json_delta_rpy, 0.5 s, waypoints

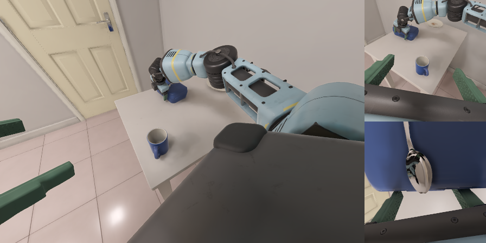R 740 -425 40, 36 -20 -91, -92 8 -38, 88. L 391 21 338, 27 -87 -42, -96 -24 -12, 110. Camera 194 -57 479, 47 -49 -74, -72 -70 0

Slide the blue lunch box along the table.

{"right": {"position": {"x": 0.7, "y": -0.9, "z": -1.1}, "rotation": {"roll": 0.0, "pitch": 0.0, "yaw": 0.5}, "grip": 0.77}, "left": {"position": {"x": 0.1, "y": 0.0, "z": -0.1}}}
